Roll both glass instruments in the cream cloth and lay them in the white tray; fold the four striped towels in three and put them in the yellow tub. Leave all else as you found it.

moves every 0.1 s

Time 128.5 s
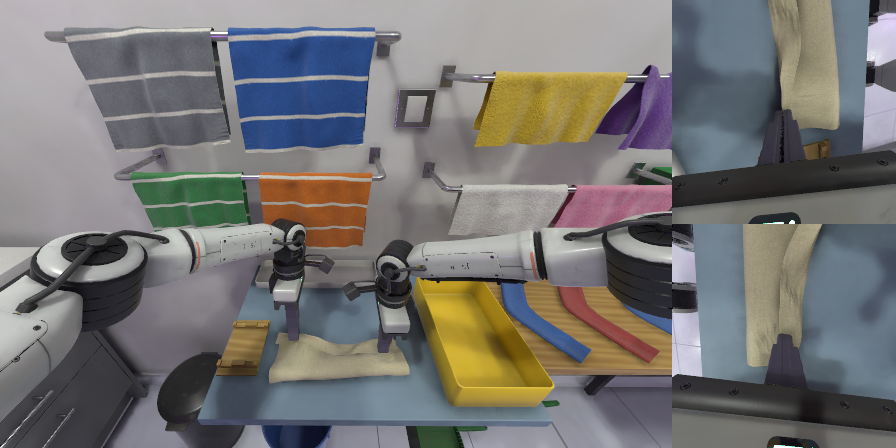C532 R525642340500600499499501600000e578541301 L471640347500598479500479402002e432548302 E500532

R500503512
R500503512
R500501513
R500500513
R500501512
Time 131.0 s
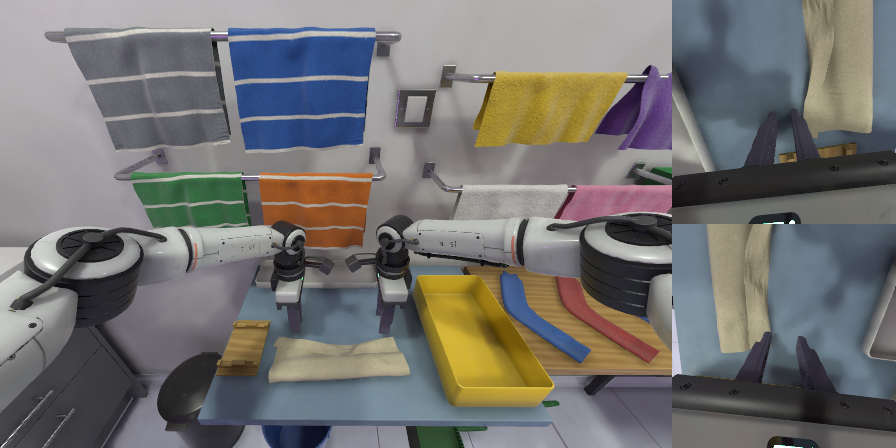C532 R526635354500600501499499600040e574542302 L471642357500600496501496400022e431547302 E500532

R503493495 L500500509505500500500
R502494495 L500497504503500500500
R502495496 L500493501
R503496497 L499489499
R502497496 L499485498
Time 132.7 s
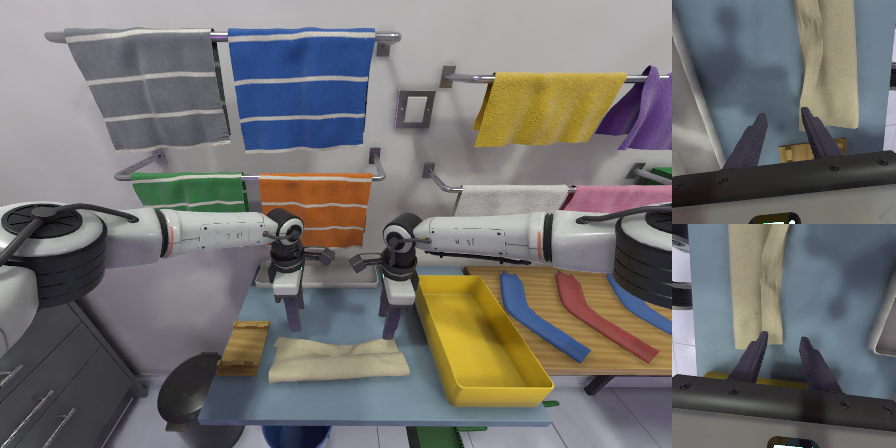C532 R526632348497600500499500600061e579538300 L473633354503600500501500400065e424539301 E500532

R490499489500499506500e510499497 L509498484500499494500
R490500488500498506500e510500497 L510498483500498494500
R490500487499498506500e509501497 L510498484500498494500
R491500487499498506500e511502496 L509499484500499494500
R492500487500498506500 L508500484500499494500
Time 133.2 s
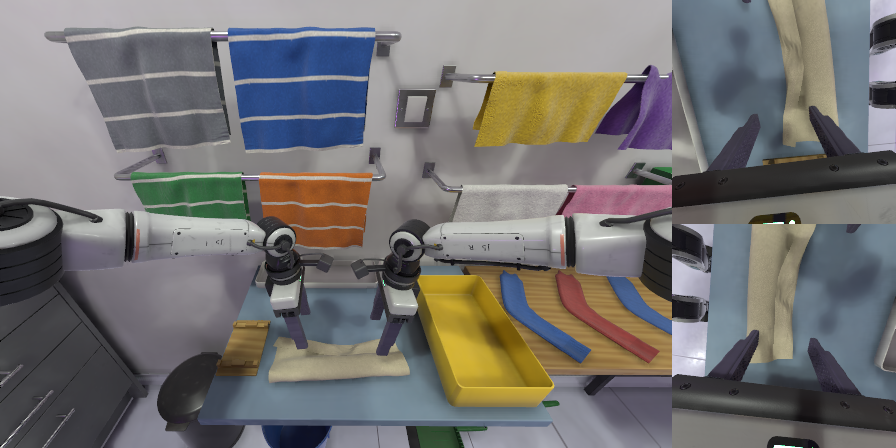C532 R521631342486599499496500600078e585537299 L478632346514599501504500400078e416537299 E500532

R492500486500499506500 L508499484500498494500
R492499486499499506500 L507500483500498494500
R492499487499498506500 L507500484500499494500
R493501485499499506500 L507502482500499494500
R494504483500500506500 L506503481500500494500
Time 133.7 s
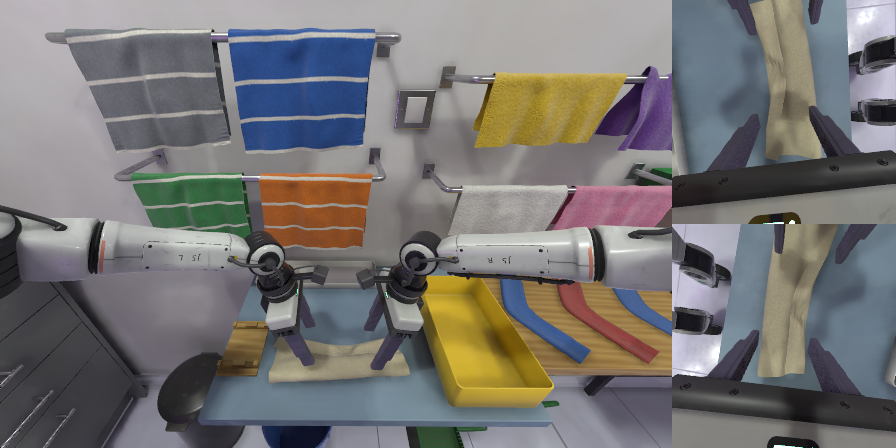C532 R517631334475597498493500600078e591539296 L482632336525597502507501400078e408537297 E500532

R495507483500500506500 L505506482500500494500e488502495
R495510485499500505500 L505509484500500494500e491502496
R497511490499500504500 L503511489500500495500e493506497
R498512495500500503500 L501513495e496511499
R499515498500500502500 L501515498e501511501
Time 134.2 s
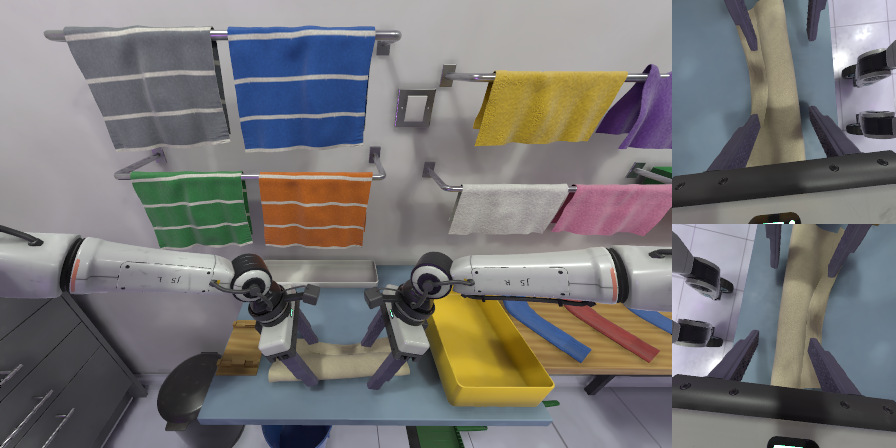C532 R514637328467594498494500600078e596543294 L484637329534594503507500400078e403539295 E500532

R500515501 L501515500500500499500e503509502
R501514500 L500514500
R500509501 L499510501
R500506499
R500502500 L500501500
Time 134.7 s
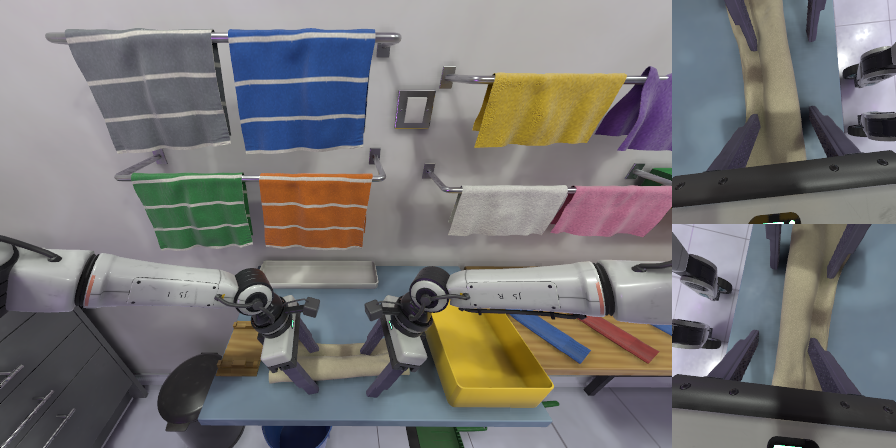C532 R514643328466594498494500600078e595546294 L484643329534594503507500400078e404543295 E500532

hold
L500500500
R500500500500500500508 L500500500500500500508
hold
hold
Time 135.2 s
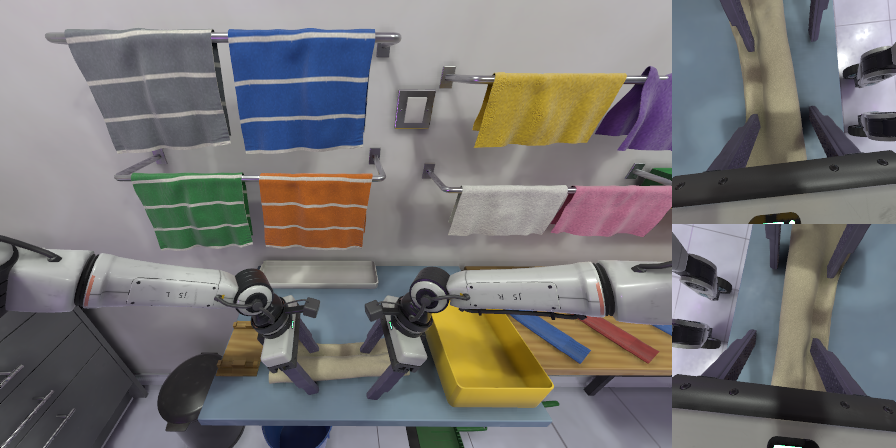C532 R515643328466594498494500600086e595546294 L484643329534594503507500400078e404543295 E500532

hold
hold
hold
R499500500500500500509 L500500501500500500509
R499500503 L500500503
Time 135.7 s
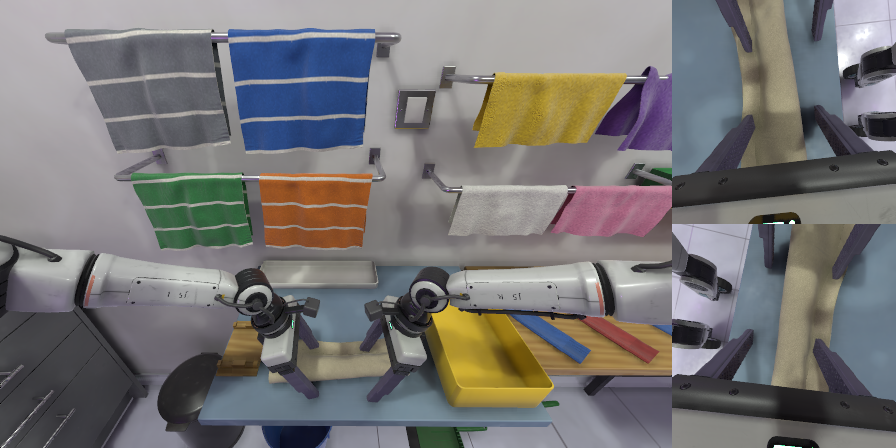C532 R514643328466594498494500600095e595546294 L484643330534594503507500400095e404543295 E500532

R500500506500500500508 L500500504500500500508
R500500507 L500500505
R500500506500500500508 L500500504500500500508
R500500506 L500500504
R501500507500500500509 L500500505500500500509
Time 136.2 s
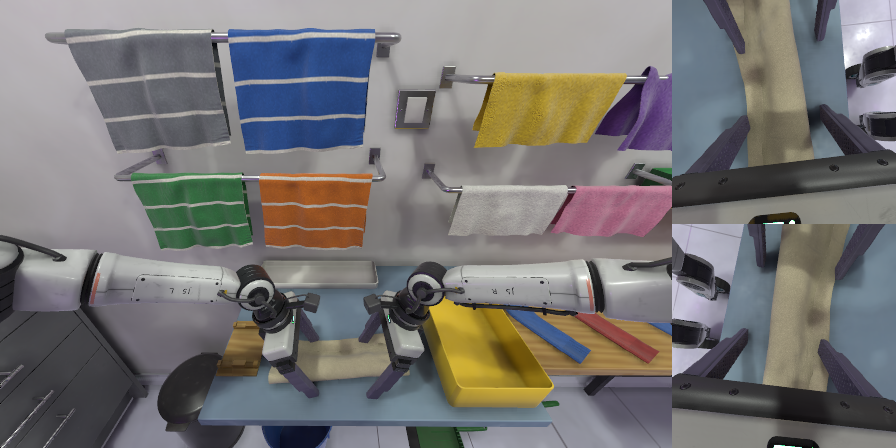C532 R514643331466594498494500600111e594547295 L484643332534594503507500400111e405544296 E500532

R500500507 L500500505
R500500506500500500508 L501500505500500500508
R500500506 L501500505
R500500507 L500500505
R500500507 L500500505
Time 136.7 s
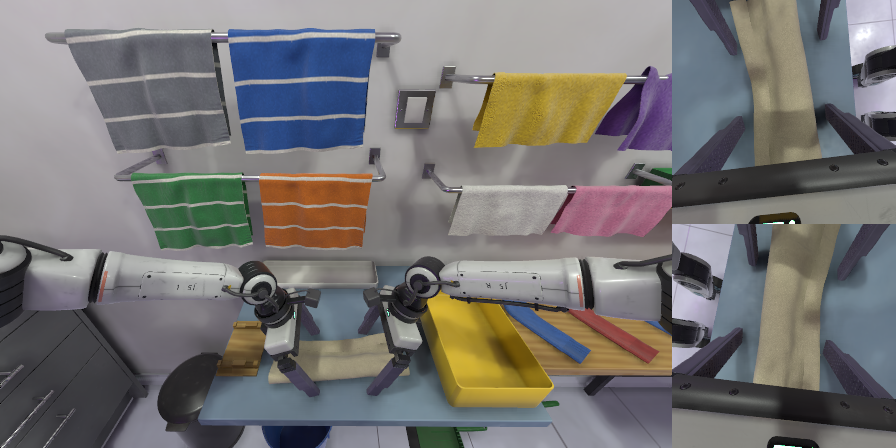C532 R514643335466594498493500600128e592548295 L484643335534594503507500400128e406545296 E500532

R500500506 L500500505
R500500506 L500500505
R500500507 L500500505
R500500507 L500500505
R500500506 L500500504
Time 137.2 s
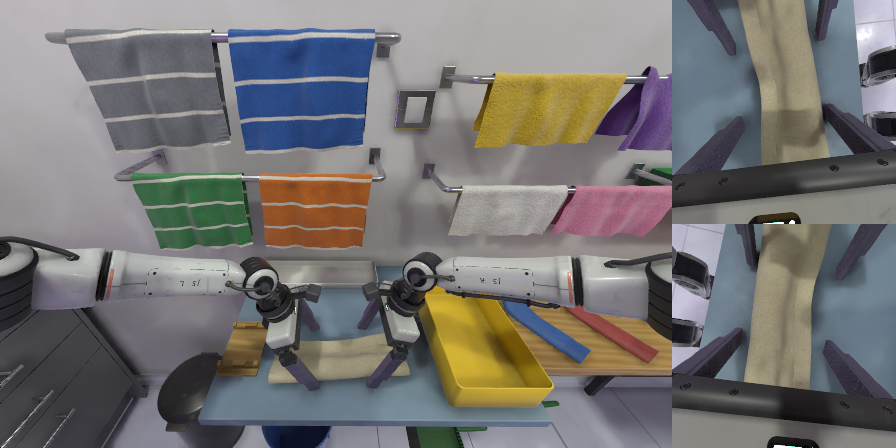C532 R514643338466594498493500600128e590549296 L484643338534594503507500400128e407546296 E500532

L500500502
R500500501
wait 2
R500497500 L500497500
R500493500500499500492 L500493499499500501492
R500491498499499500500 L500491497
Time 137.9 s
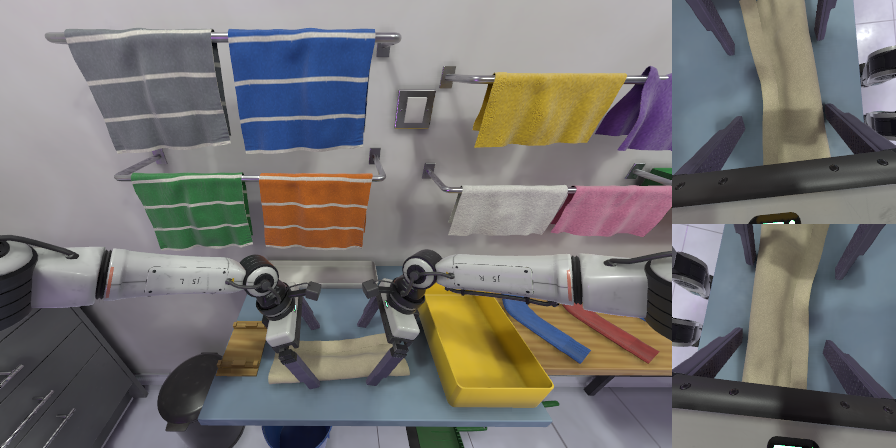C532 R514642339466594498493500600128e590549296 L484642338534594503507500400128e407545296 E500532

R500491495498500500472 L500491495498500500472
R500493492497500500500 L499493492497500500500
R500496490497500500460 L500495490498500500466
R500498489498500500460 L500498489498500500500
R500499488498500500460 L500500488497500500484
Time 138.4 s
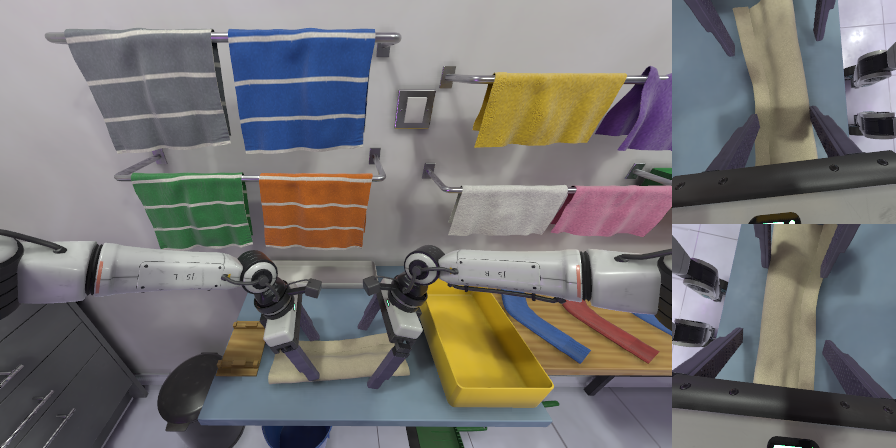C532 R514638335466594494493504600116e592547296 L484639333534594499507496400080e406543296 E500532

R500500489498500500460 L500501489
R500501490497500500470 L500501491498500499500
R500503494497500499500 L499502495497500499500
R500504498 L500504498497500500500
R500506500499500500500 L500506500
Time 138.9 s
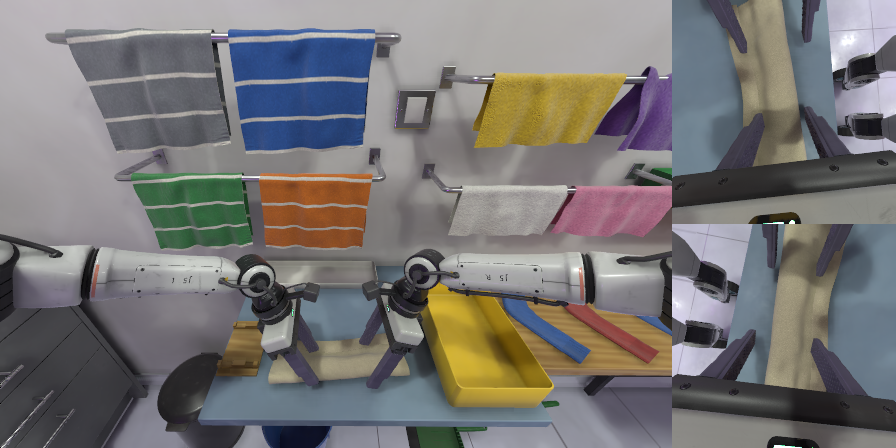C532 R514639331467594490493508599088e592547296 L484639329535594495507492401064e405544296 E500532

R500507500 L500507500
R500507500 L500507500
R500506500 L500505500
L500503500
hold
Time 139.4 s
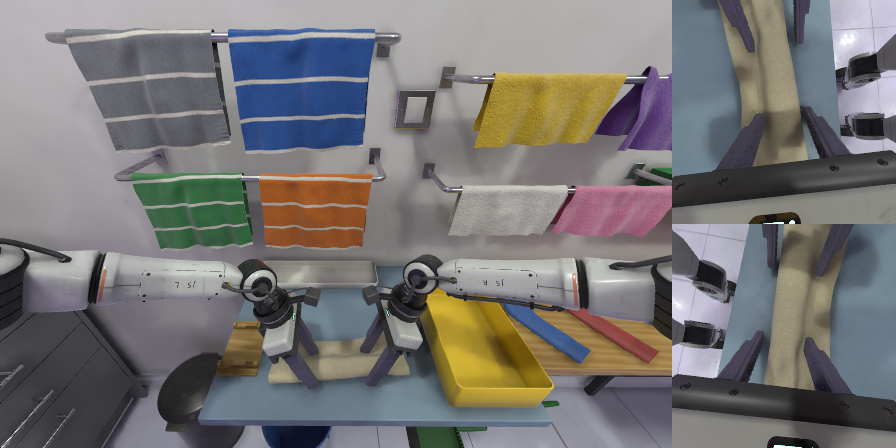C532 R514642331467594489493509599064e592549296 L484643329534594494507491401064e406546296 E500532

hold
hold
hold
hold
R500500500500500500497 L500500500500500500497
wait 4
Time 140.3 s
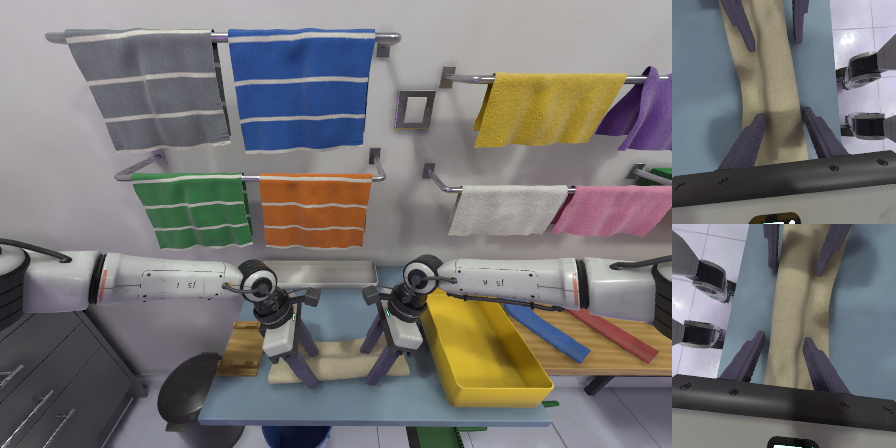C532 R514642331467594490493509599061e592549296 L484643329534594494507491401061e406546296 E500532

R500500500500500500497 L500500500500500500497
hold
R500500500500500500497 L500500500500500500497
hold
R500501500500500500497 L500500500500500500497
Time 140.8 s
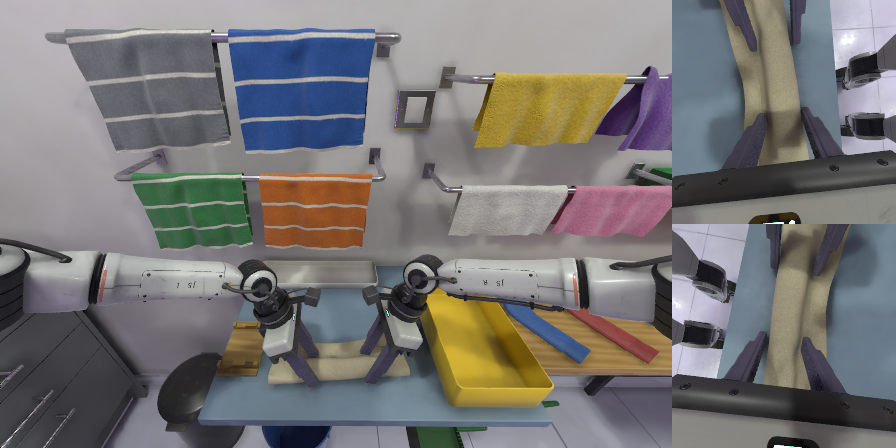C532 R514642331467594490493508599052e592549296 L484643329534594494507491401052e406546296 E500532

hold
R500500500500500500497 L500501500500500500497
hold
R500500500500500500497 L500500500500500500497
hold
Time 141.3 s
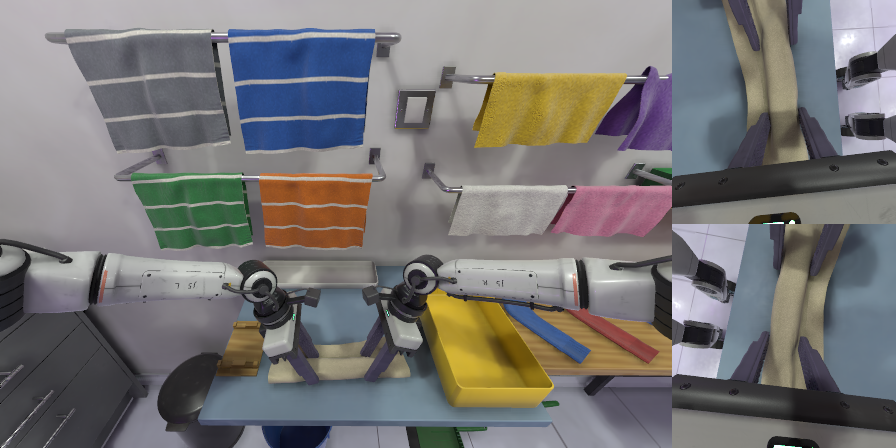C532 R514642331467594490493508599047e592549296 L484643329534594494507491401046e406546296 E500532

hold
R500500500500500500497 L500500500500500500497
hold
R500501500499500500497 L500500500500500500497
hold
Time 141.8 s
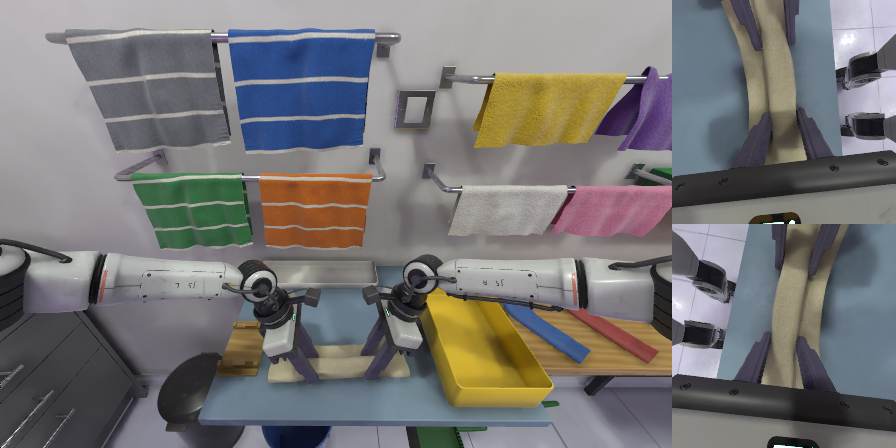C532 R514643331467594489493509599041e591550296 L484643329534594494507491401041e406546296 E500532

R500501500500500500497 L500500500500500500497
hold
R500500500500500500497 L500500500500500500497
hold
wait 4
R500499500
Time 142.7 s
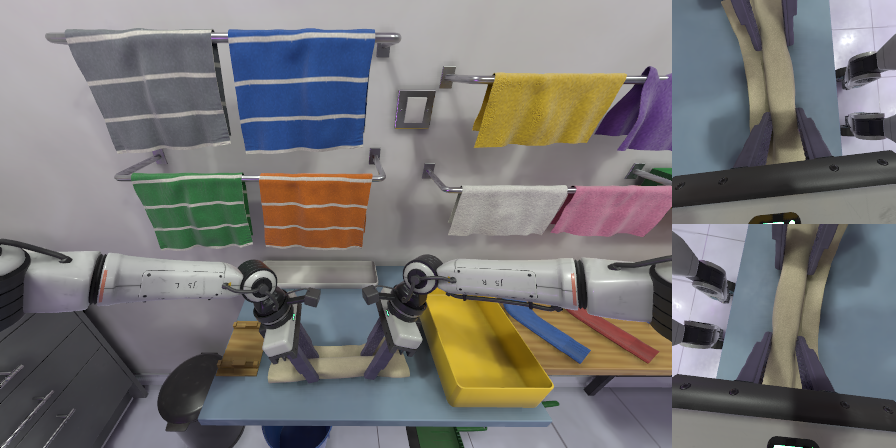C532 R514642331467594489493509599038e591550296 L484643329534594494507491401038e406546296 E500532

R500498500 L500498501
R500497500 L500497501
R500496500 L500496500
R500495499 L500495500
R500495500e501493500 L500495500
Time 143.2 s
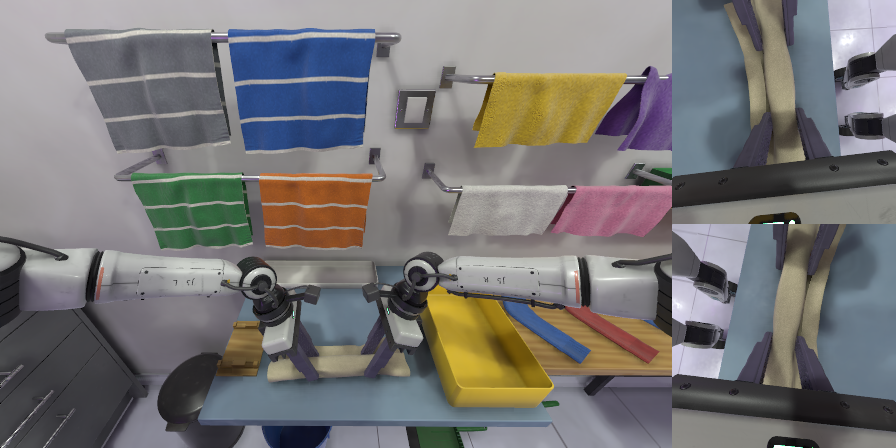C532 R514640331466594489493509599036e592549296 L484641329534594494507491401038e405545296 E500532

R500496500500500500497 L500496500e501495501
R500497500 L500497500500500500497
hold
R500499500500500500497 L500500500500500500497
hold
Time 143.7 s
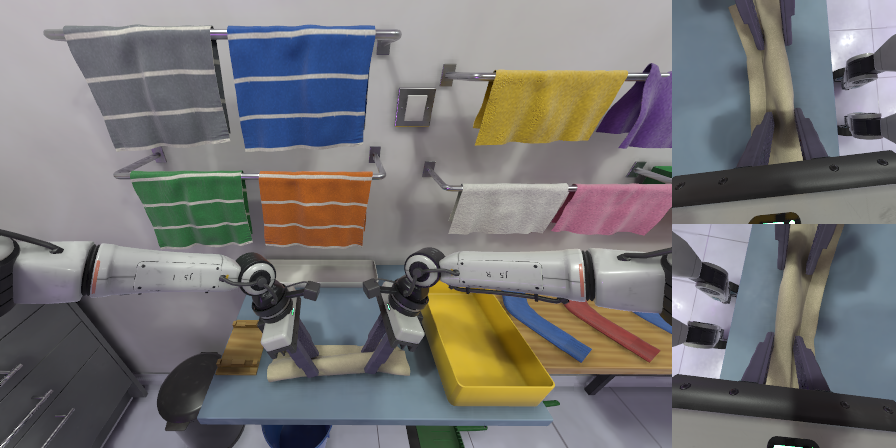C532 R514638331467594489493509599031e592546296 L484639329534594494507491401033e405542296 E500532

R500500500500500500497 L500500500500500500497
hold
R500501500500500500497 L500501500500500500497
hold
R500501500500500500497 L500502500500500500497
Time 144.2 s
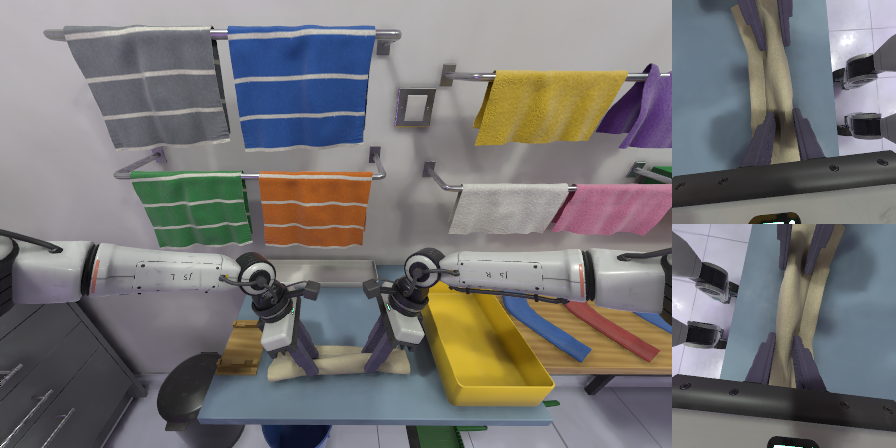C532 R514638331467594489493509599026e592546296 L484638329535594494507491401028e405542296 E500532

hold
R500500500500500500497 L500502500500500500497
hold
L500502501500500500497
hold
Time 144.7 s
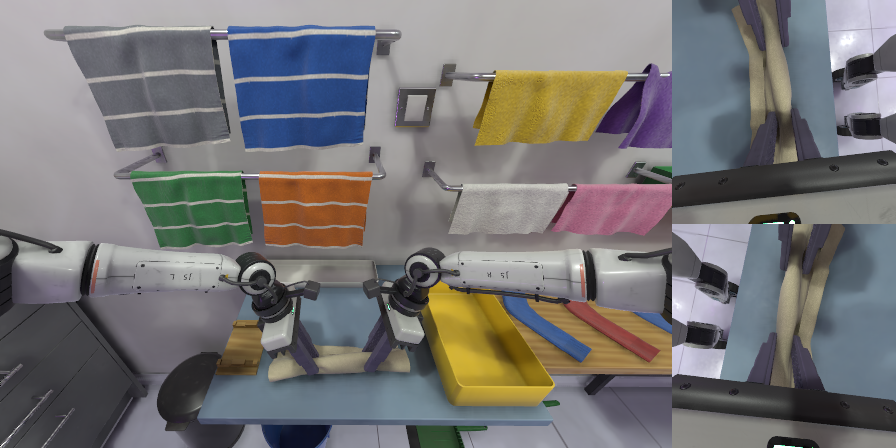C532 R514638331466594490493508599023e592546296 L484638329535594494507491401023e405542296 E500532

L500502501500500500497
R500501500
hold
hold
hold
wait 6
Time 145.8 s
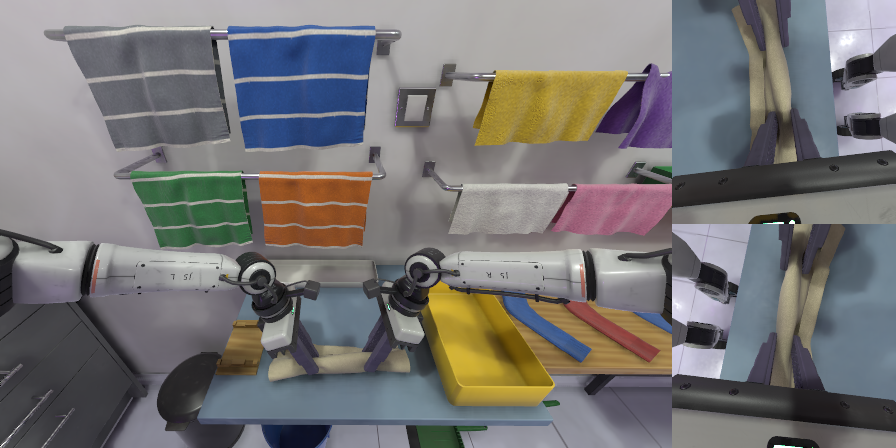C532 R514638331466594490493508599023e592546296 L484638329535594494507491401022e405542296 E500532

hold
hold
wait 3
R500500500500500500500 L500501500
R500499499501500500500 L500500500501500500500
R500498498501500500500 L500499500502501500500
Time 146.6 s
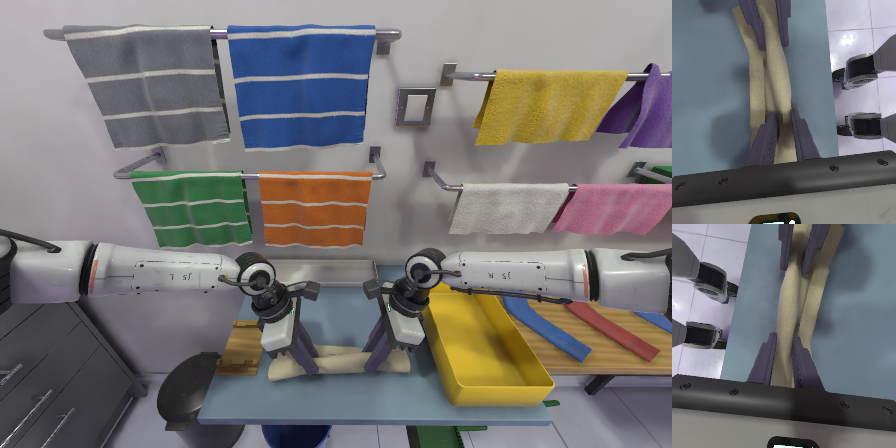C532 R514638330466594491494507600023e593546295 L484638329535594495506492401022e405542295 E500532

R500498497501501500500 L500499499502501500500
R500499496502501500500 L500499498502501500497
R500500495502501500500 L500500497502501500500
R500500495502501500500 L499501497502501500500
R500501495 L500501497502501500500
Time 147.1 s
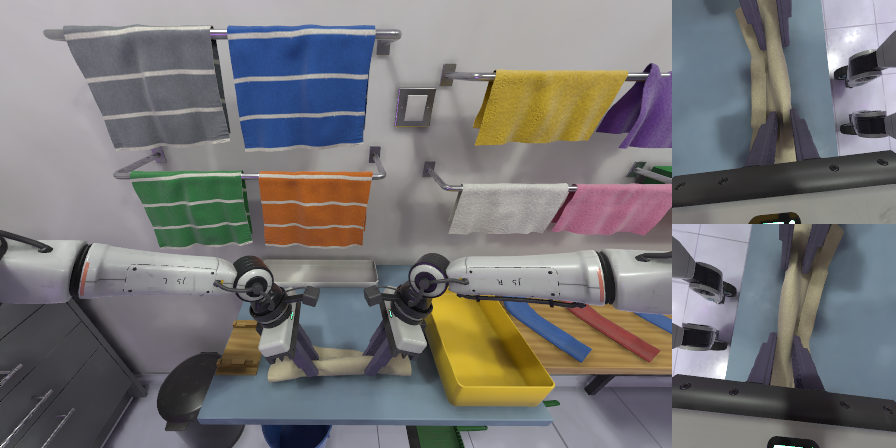C532 R514638328466594495496504600023e595544294 L484638328535594498504496400021e404541295 E500532

R500501495501500500500 L500501497502501500500
R500501495502501500500 L500501497502501500500
R500502495502501500500 L500502497
R500503496 L500504497501501500500
R500504497501500500500 L500506498501501500500
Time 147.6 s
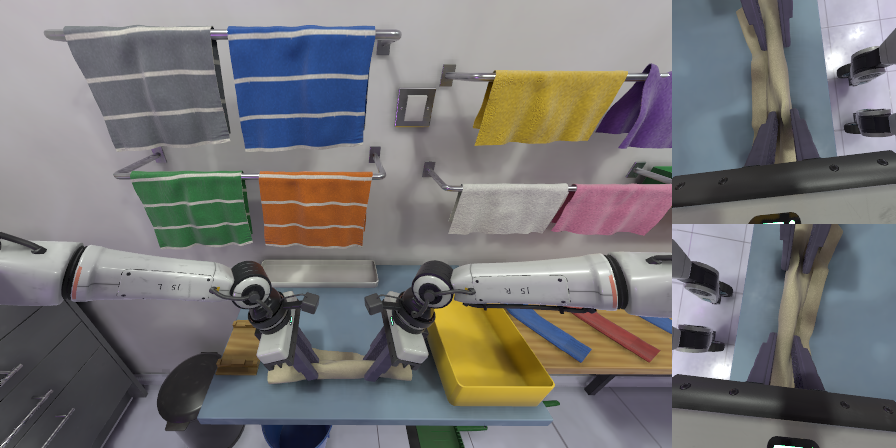C532 R514638326466594499498501600023e596543294 L484638327535594500502499400021e403540295 E500532

R500506498 L500508498501501500500
R500508498 L499509498
R500500500 L499500500
R500499499
hold
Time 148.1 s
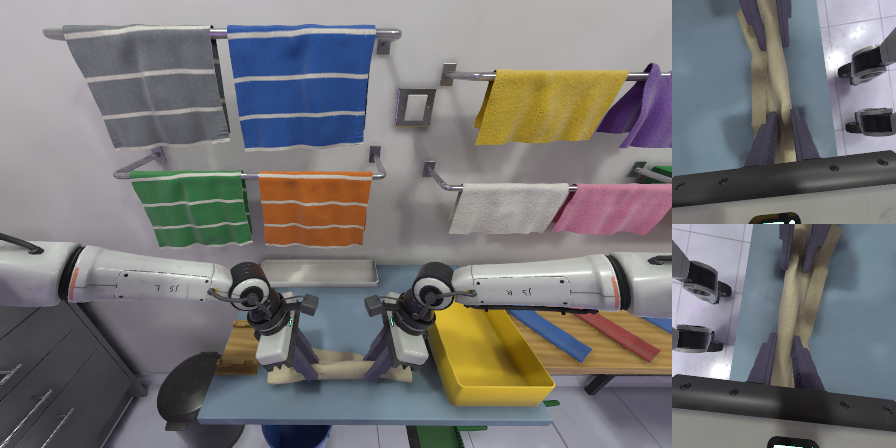C532 R514638326466594499498500600023e596543293 L484638326535594501502500400021e403540294 E500532

R500500499500500500500
hold
hold
hold
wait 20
R500500499 L500501499501500500500
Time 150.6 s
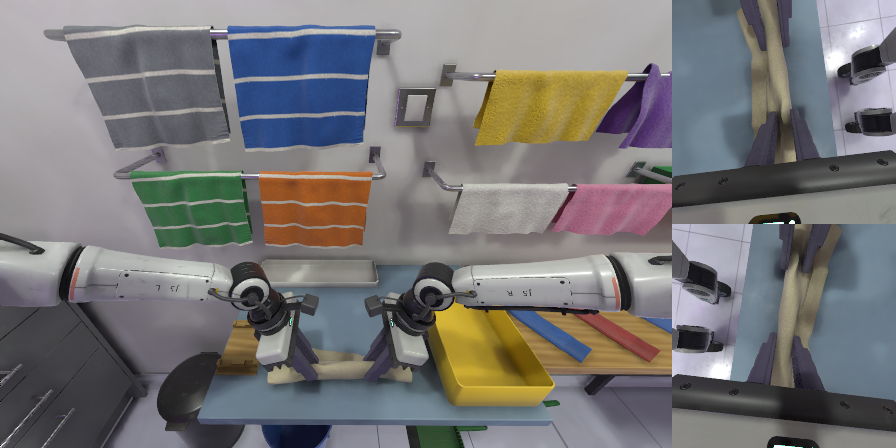C532 R514639326466594500499500600023e597543293 L484638326535594501502500400021e403540294 E500532

R500501499502499500500 L500501499502500500500
R500501499505499500500 L500502499504500500500
R500501499507500500500 L500502500507500500500
R500501499508500500500 L499502500508500500500
R500501499508500500500 L499502500509500500500
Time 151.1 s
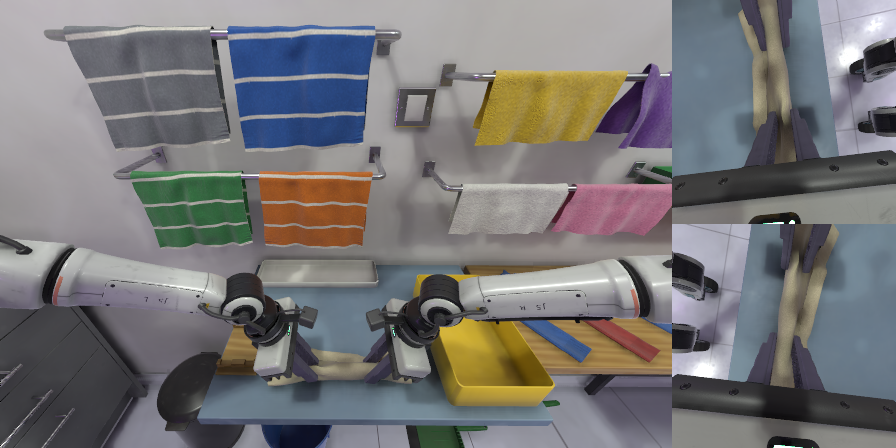C532 R514639326466594511499488599023e598541292 L484638326535593511502511401021e401538294 E500532

R500501500509500500500 L500502500510500500500
R500502500509499500500 L500502500510500500500
R500502500509499499500 L500503500510500500500
R500502500510500499500 L500503501510500500500
R500502499510500500500 L499503501509500500500
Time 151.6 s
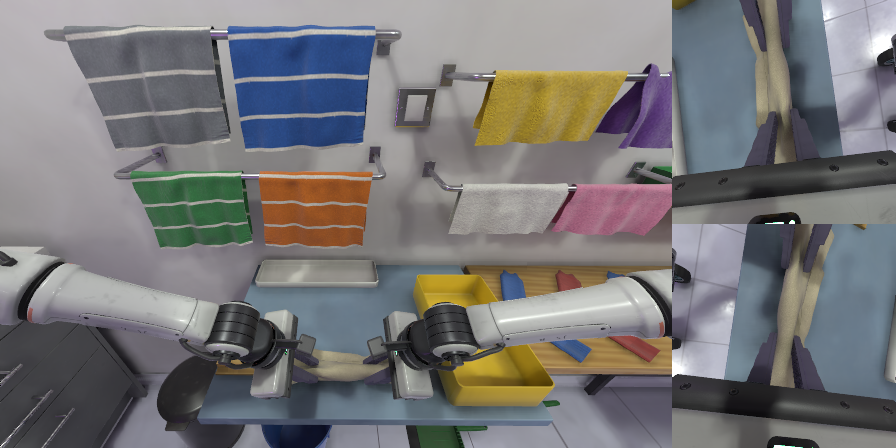C532 R514640326467590528499470595023e601542291 L484639326535590528501529404022e399538293 E500532

R500502500508499500500e504506497 L500504501509500500500e496511498
R500501501507499500500 L500504501508499500500e497511499
R500501500506499500500 L500504501506499500500
R500501500504500500500 L500503501504500500500
L500503501502500500500
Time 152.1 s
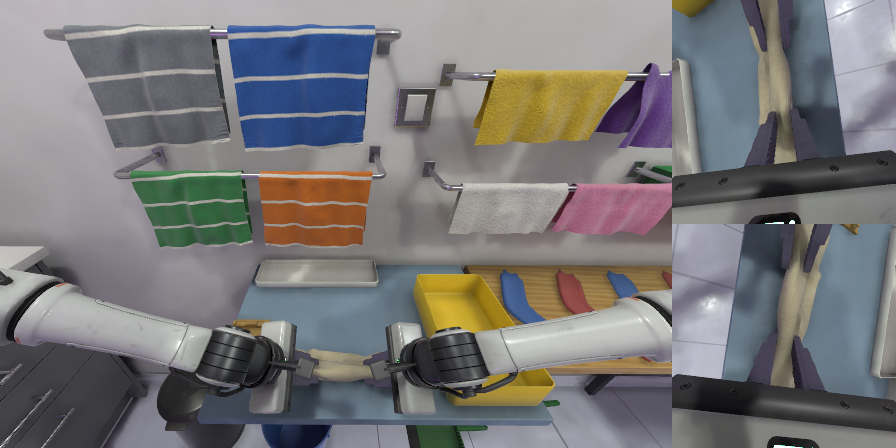C532 R514640326466586538499460591023e603546289 L484639326535586538501540408022e397542292 E500532

hold
hold
R499500501500499500505 L500502503500500500506
R499500502500499500511 L499501504500500500512
R500499503 L500501504
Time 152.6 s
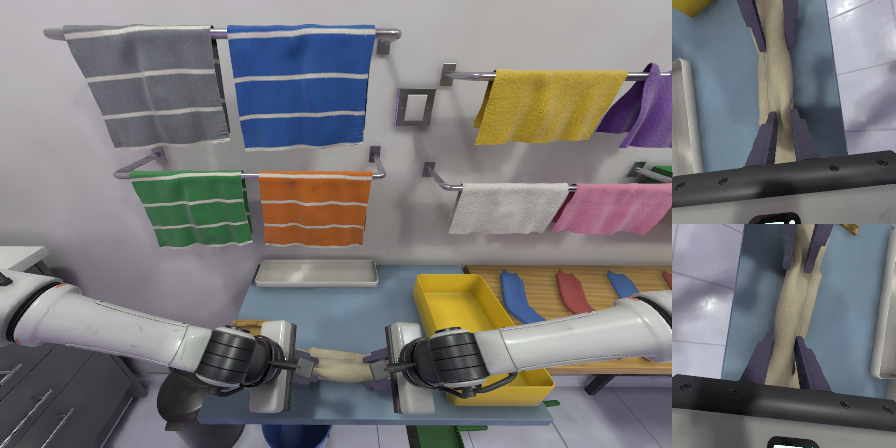C532 R514640326466586538499459591034e603547289 L484639327535585539502541409029e397543291 E500532

R500498504500500500509 L500500504500500500521
R500498504 L500498504500500500500
R500498504500500500508 L500497505500500500508
R500498505 L500498504
R500499504 L500499504
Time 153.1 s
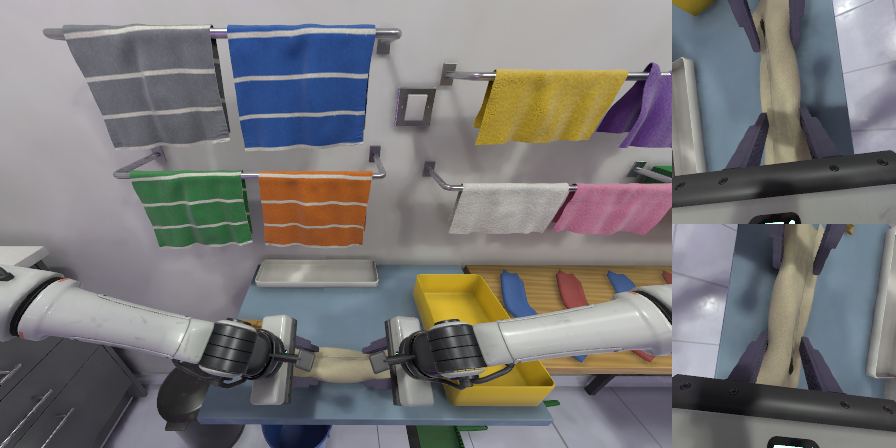C532 R514638328466586538499460591050e602545290 L484638329535586538501541409050e398542292 E500532

R500499503 L500499502
hold
hold
hold
R500499500498500500500 L500499500498500500500
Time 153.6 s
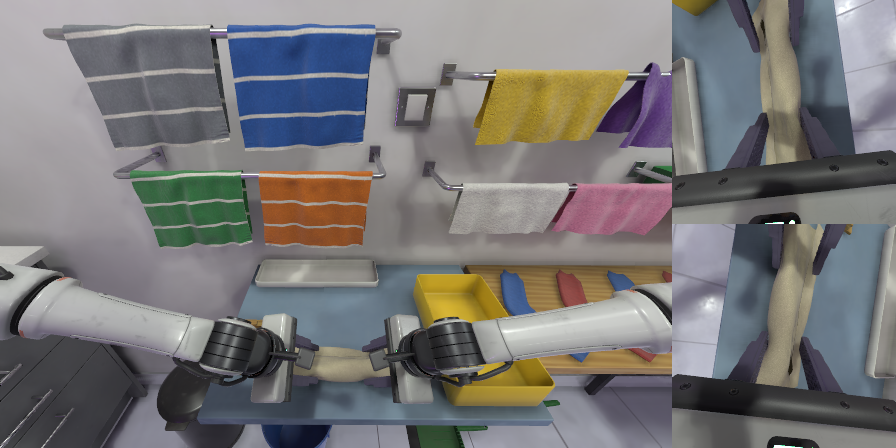C532 R514638329466586538499460591050e602545290 L484638329535586539501541409050e398541292 E500532

R500497499497500500500 L500498499496500501500
R500496499495500500500 L500497499495500501500
R500495498493500500500 L500496498493500501500e502492501
R500494499491500500500 L499495499492500501500
R501494499491501500510e494483503 L499495499491500500510e502493501
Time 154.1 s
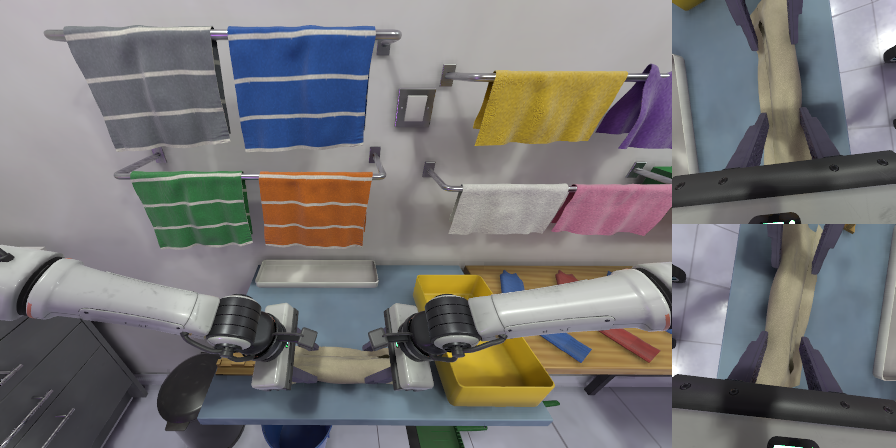C532 R514636328466590528499470595050e601540291 L484636329533590529501530405050e399537293 E500532

R502493499492501499500 L499494498491500501500e506490502
R503492500492501497500 L498493499492500503500
R505493500492501496500 L495493500492500504500
R507493500492500496500 L493493500492500505500
R510492501492500496500 L491493501492499505500
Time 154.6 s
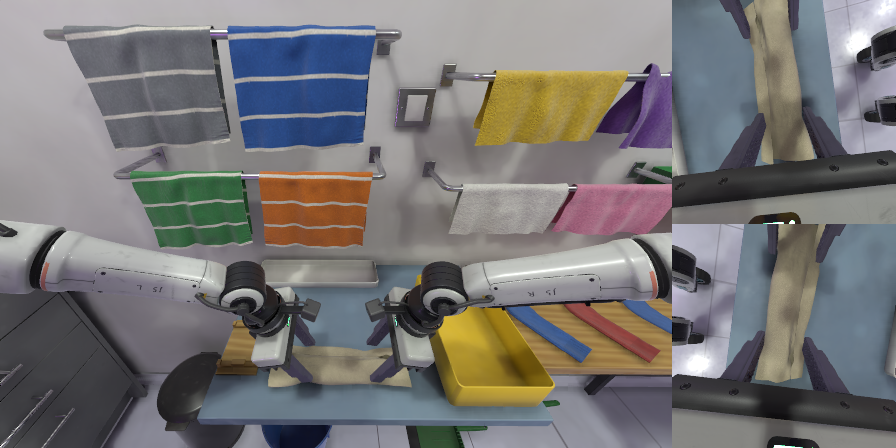C532 R517632328472595513499486599060e598534292 L482632328528595513500513401060e402532294 E500532

R511493501492500496500e495492502 L490493501492499504500
R512494501493501496500e495493502 L489493501493500504500
R512494501493501496500 L489494502494500504500
R510495501494500497500 L491495501495500503500
R508496501496500497500 L493496501496500503500
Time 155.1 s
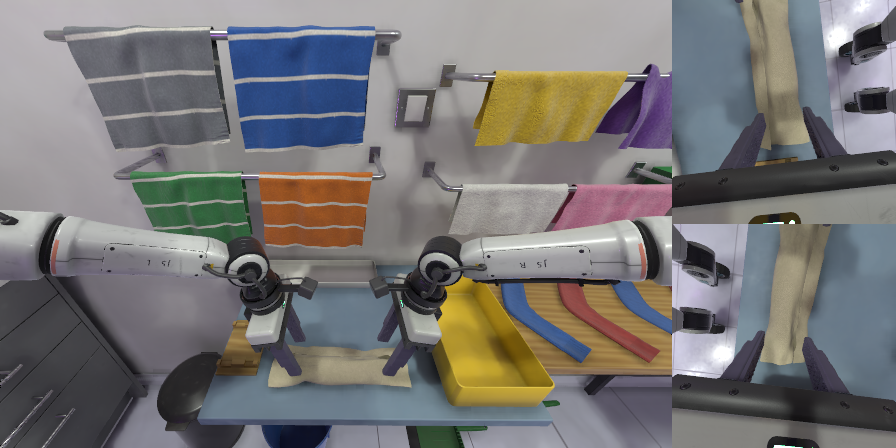C532 R523629329478598501499499600060e596532293 L476629329521598501500501400060e403531294 E500532

hold
hold
hold
R503501497500500500540 L497501497499499500540
R505503493 L493503493
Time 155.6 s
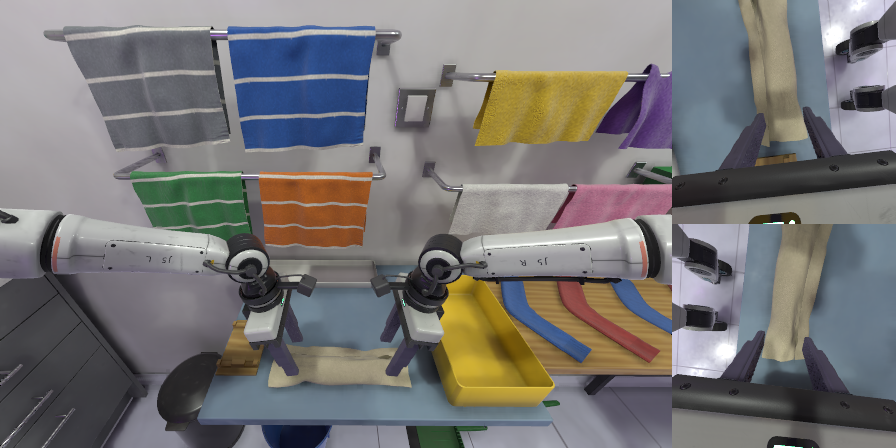C532 R525629328480598500499500600060e596531293 L475629328520598500501499400060e403531294 E500532

R507504490499500500500 L490504490
R509505488 L489505490e491499495
R510507488499500500500 L488507490499500500500e491500495
R510508490 L489508491e491502495
R508509492499500500500 L490509492499501499500e493502496
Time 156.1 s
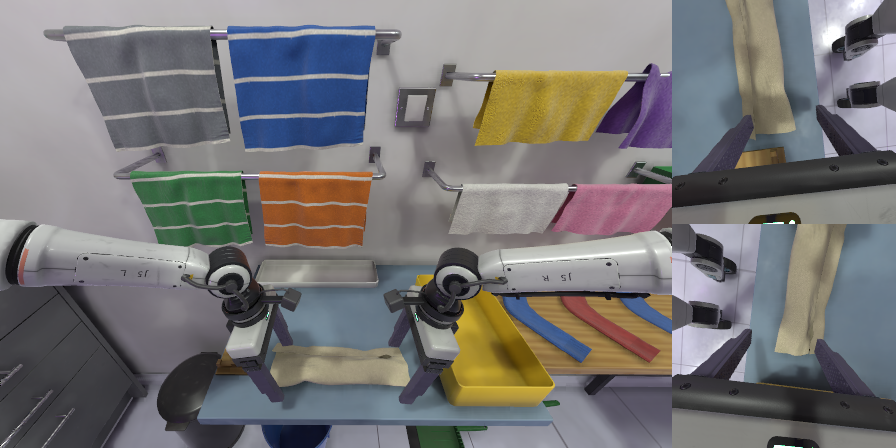C532 R530632322480598499500501600100e601532290 L469632323521598499501499400100e398531291 E500532

R507509493498500501500 L491509494498500500500e494504497
R506510495 L493509496e495506498
R505510497 L495510498499500500500e499505500
R502510499 L497510499e499505500
R501510500499500500500 L499511501e502507502
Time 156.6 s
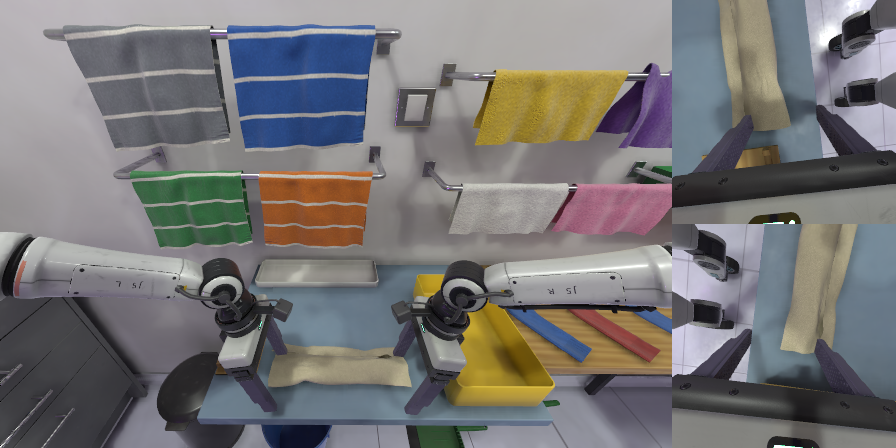C532 R532637320479598497499503600100e603535289 L466637321521598497501497400100e396534290 E500532

R500510503 L500511504499500500500
R500510506 L500510506
R500509506 L500508506
R500507505 L500506505
L500503504
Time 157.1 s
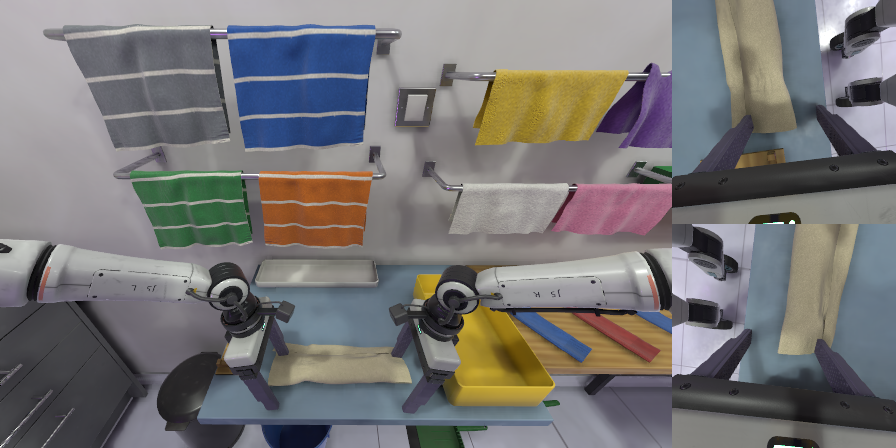C532 R532642323479598496499504600100e601538290 L466642324521598496501496400100e398537292 E500532

hold
hold
R500501504501500499495 L500501502501500500495
R500501508 L500501505502500500500
R500501509501501500495 L500501506502500500495
R500501508502501500500 L501501507502500500500
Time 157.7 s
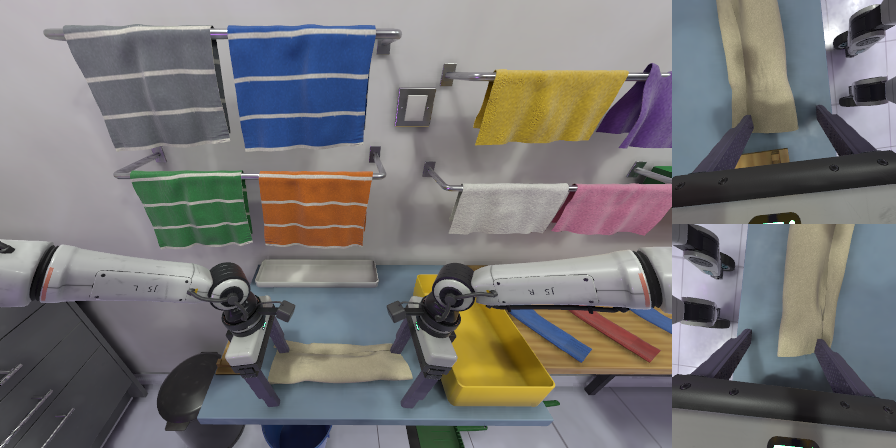C532 R532642326479598498500502600100e600539291 L466642326521598498501498400095e398537292 E500532

R500501508 L501501507502500500495
R500501508501500500495 L500501506502500500500
R500501505501500500500 L500501503501500500495
R500500502501500500495
R500500500 L500500500500500500495
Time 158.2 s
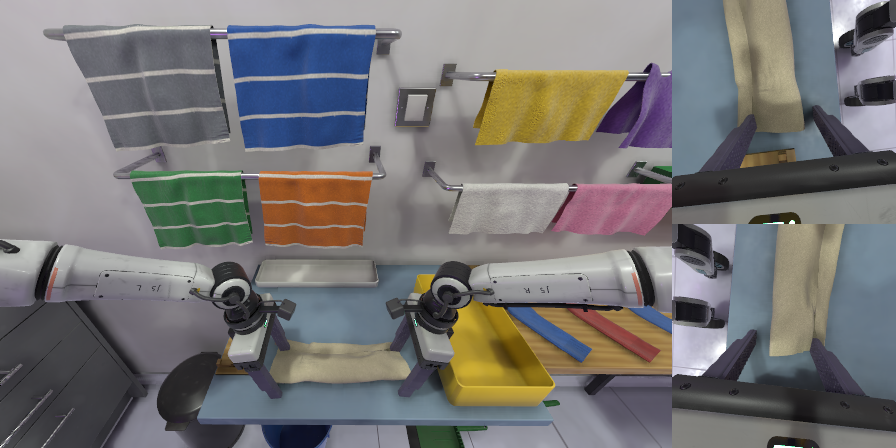C532 R532642329479598500500500600085e599539292 L466643328521598500501500400090e399538292 E500532

R500500500500500500495
L500500500500500500495
R500500500500500500495
L500500500500500500495
R500500500500500500495
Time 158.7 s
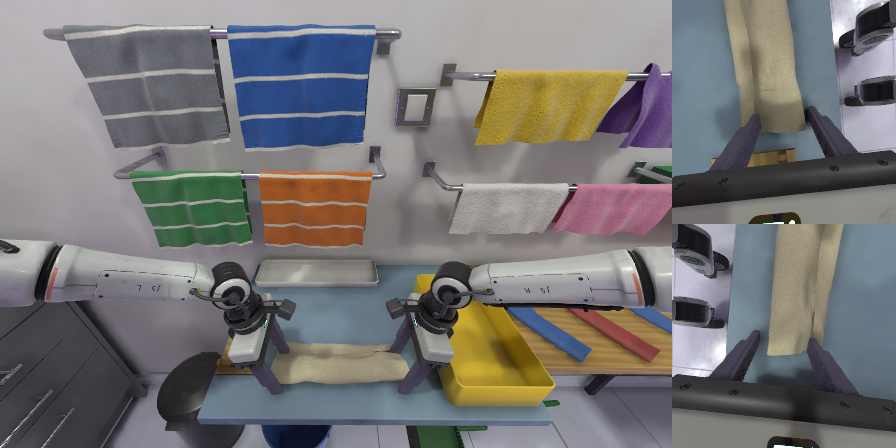C532 R532642329479598500500500600075e599539292 L466643328521598501501500400075e399538292 E500532

L500500500500500500495
R500500500500500500495
L500500500500500500495
R500500500500500500495
L500500500500500500497
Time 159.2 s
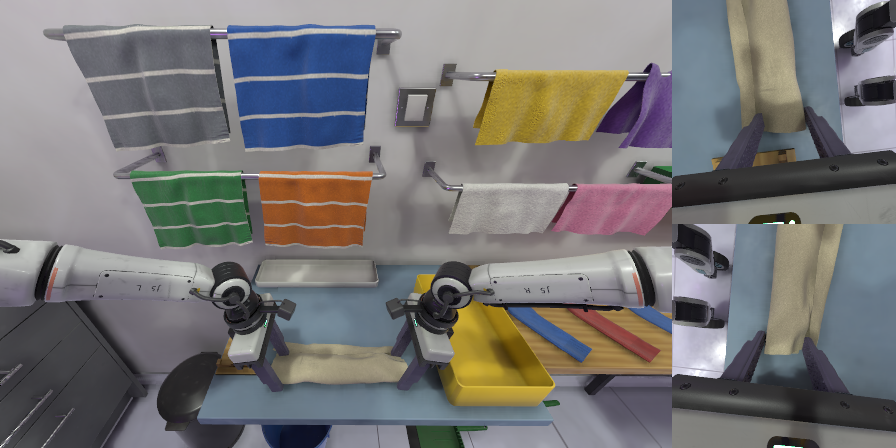C532 R532642329479598500500500600060e599539292 L466643328521598501501500400065e399538292 E500532

R500500500500500500496
hold
R500500500500500500495 L500500500500500500495
hold
R500500500500500500495 L500500500500500500495
